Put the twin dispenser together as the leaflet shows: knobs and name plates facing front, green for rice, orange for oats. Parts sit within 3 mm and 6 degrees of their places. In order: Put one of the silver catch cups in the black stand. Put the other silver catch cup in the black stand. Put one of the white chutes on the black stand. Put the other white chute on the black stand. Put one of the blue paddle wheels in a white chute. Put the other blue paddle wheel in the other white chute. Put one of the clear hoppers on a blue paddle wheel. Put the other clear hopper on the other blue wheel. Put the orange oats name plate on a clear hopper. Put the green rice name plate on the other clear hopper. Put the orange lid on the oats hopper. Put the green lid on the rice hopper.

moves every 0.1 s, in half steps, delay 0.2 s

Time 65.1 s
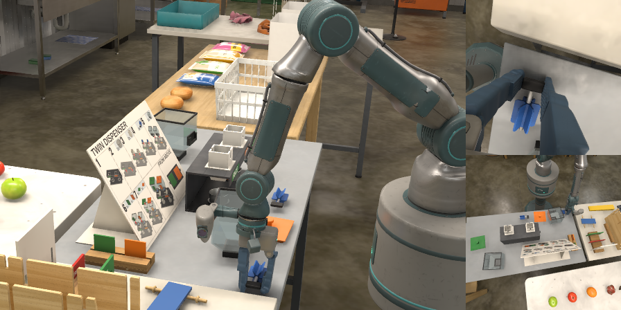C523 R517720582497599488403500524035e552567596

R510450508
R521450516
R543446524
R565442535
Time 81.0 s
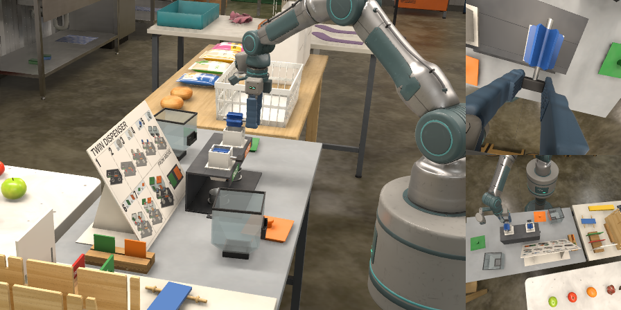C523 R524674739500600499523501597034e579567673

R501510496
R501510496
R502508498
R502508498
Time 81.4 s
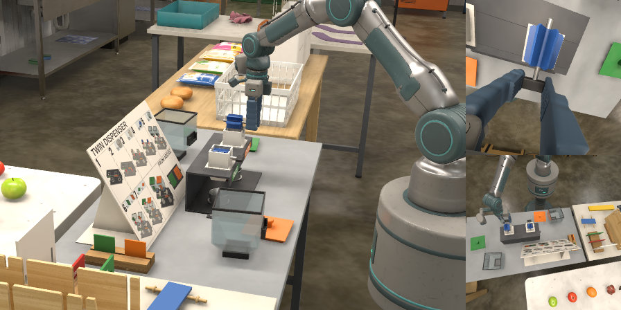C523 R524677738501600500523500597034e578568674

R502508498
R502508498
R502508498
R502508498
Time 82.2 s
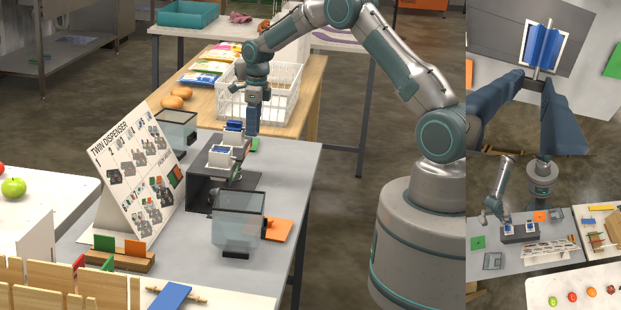C523 R524681739501600500523500597034e577570675

R502508498
R502508498
R502508498
R502508498
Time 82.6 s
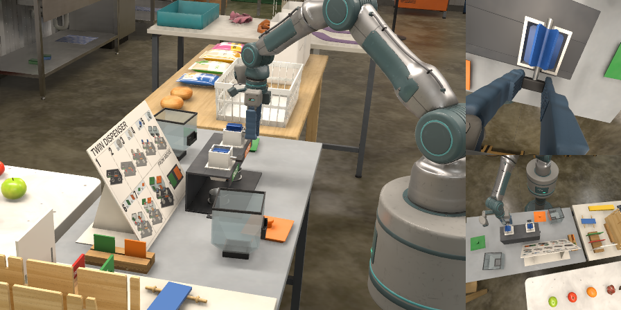C523 R524684738501600500523500597034e577571675

R502508498
R502508498
R502508498
R500506498
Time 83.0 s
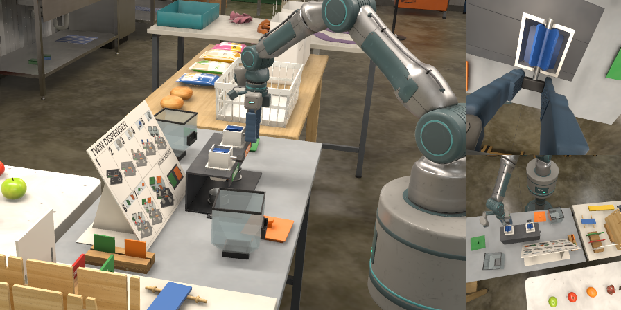C523 R524686738501600500523500597034e576572676

hold
R501500496500500500500
hold
hold
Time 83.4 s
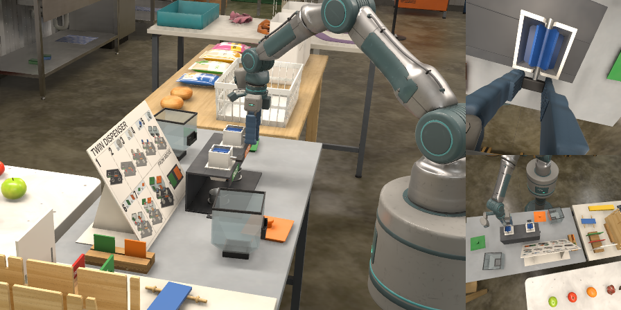C523 R524687738500600500523500597034e576572676

R501498496504502499500
R503498495506506499500
hold
R501498496502502498513
hold
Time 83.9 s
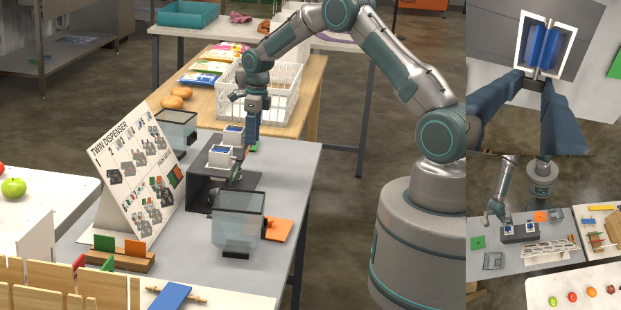C523 R524687738500600502526498597034e576571675

hold
hold
hold
R502496500
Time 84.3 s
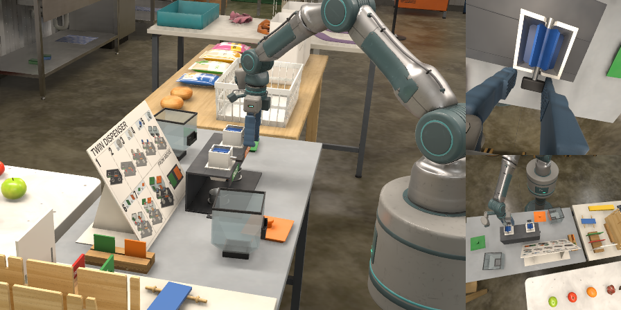C523 R524688738501600502526498597048e576571675

R502496502
hold
hold
hold
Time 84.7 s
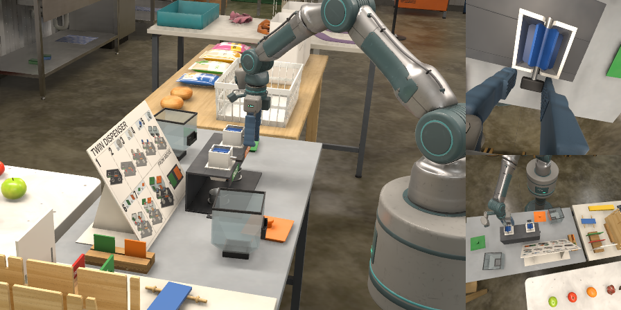C523 R524688739501600502526498597048e576572675

R502480500
R502462500
R502442502
R502434500
R502422500
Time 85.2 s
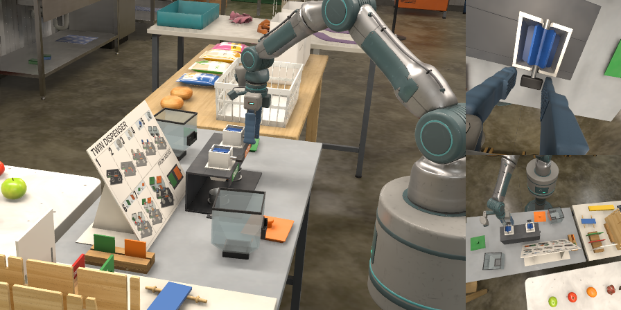C523 R524683739501600502526498597048e577569674

R502418498
R502428498
R501446496
R502470498
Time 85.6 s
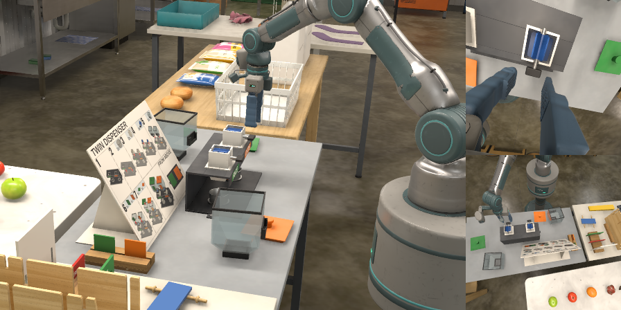C523 R525668739501600502526497597048e580563671

hold
R502498498
hold
hold
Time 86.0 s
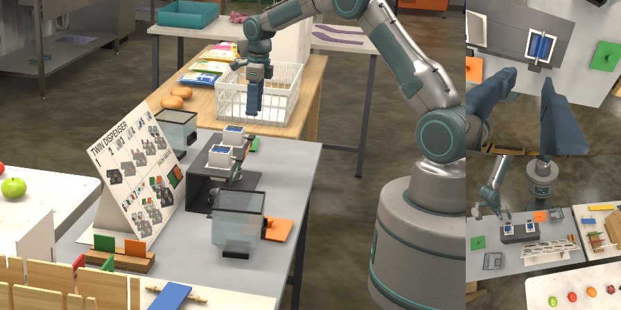C523 R525663739501600502526498597048e581562670

B502497500
B508489500
B516477500
R500500502 B525465500
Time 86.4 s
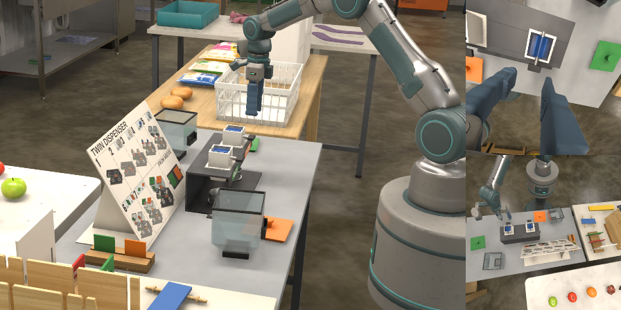C523 R524663741501600502526497597048e580562672

B531456500
B536450500
B537448500
B536449499
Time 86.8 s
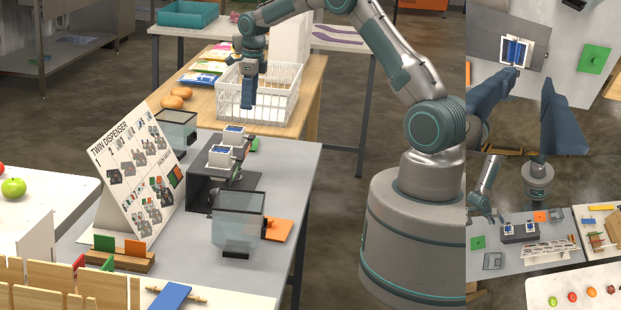C523 R520664760501600502526498597048e576562692

B533453499
B528461500
B520472500
B511484500
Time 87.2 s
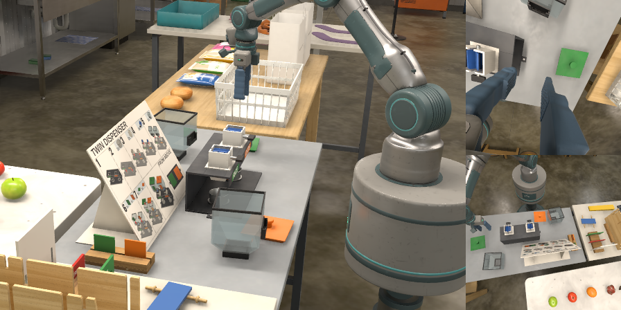C523 R515664784501600502526498597047e571562714

hold
hold
hold
hold
